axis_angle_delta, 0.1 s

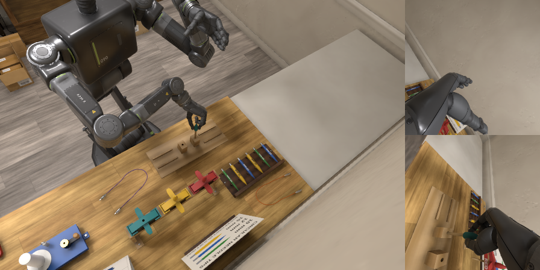R 482 65 149, 33 -35 -88, 72 70 -1, 5, tips 15 30 124, 16 57 126, 7 43 69, -10 40 61, -21 40 55. L 442 101 589, 51 -86 1, -86 -51 4, 96, tips 15 12 123, 21 -106 124, 4 -106 125, -13 -107 122, -28 -104 102. Base. Camera 801 -465 1142, -24 45 -86, 78 61 10

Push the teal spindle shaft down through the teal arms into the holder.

right position: 0.0 0.0 2.6; gripper: 0.0; thumb: 0.2 1.6 -0.5; index: 0.2 -1.6 -0.6; middle: 0.0 0.0 -0.3; ring: 0.0 0.0 -0.2; little: 0.0 0.0 -0.2
left position: 0.0 0.0 0.0; rotation: 0.82 -0.58 0.01 0.1
base: 0.0 0.0 0.0
